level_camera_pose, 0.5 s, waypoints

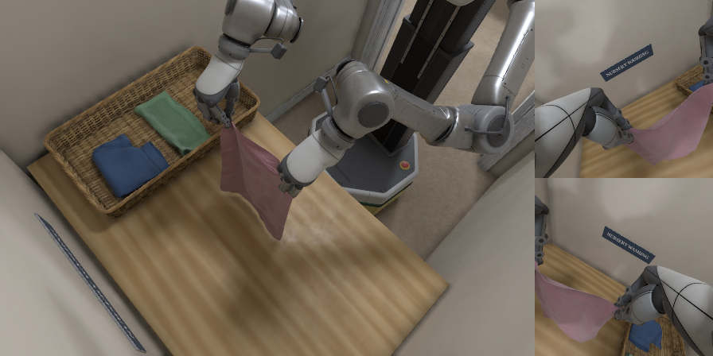R -53 723 514, 10 99 -10, -72 0 -70, 0, tips 17 42 136, 27 54 136, 6 51 135, -11 51 132. L 84 724 373, -10 99 10, 72 0 70, 0, tips 17 -40 136, 24 -54 136, 6 -52 136, -11 -51 131. Base. Camera 1089, 5 89 46, 100 -6 0
R487681378510599490428500430000t500500500i500500500m500500500r500500500 L521681343490599510572500570000t500500500i500500500m500500500r500500500 B500500500

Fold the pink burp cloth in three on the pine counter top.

R489685382510599490428500430000t503522491i495487495m500495497 L525685346490599510572500570000t503478492i498512495m500507496r500499500
